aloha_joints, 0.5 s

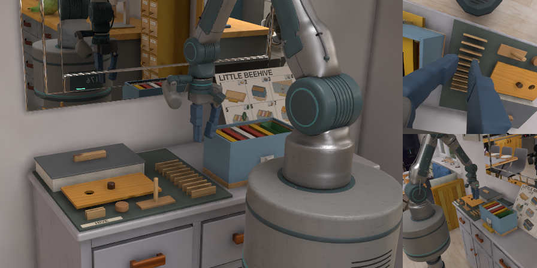R joints -6 28 123 -1 30 7, 472 47 172, 0 -1 -100, 0 100 -1, 22. Torso joints 306. Base. Camera -911 869 748, 81 -48 -33, -50 -86 3
[-0.110, 0.481, 2.142, -0.012, 0.521, 0.120, 0.24, 0.306, 0.000, 0.000, 0.000]

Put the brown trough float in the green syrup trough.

[-0.388, 0.543, 2.122, 0.013, 0.478, 0.367, 0.24, 0.306, 0.000, 0.000, 0.000]
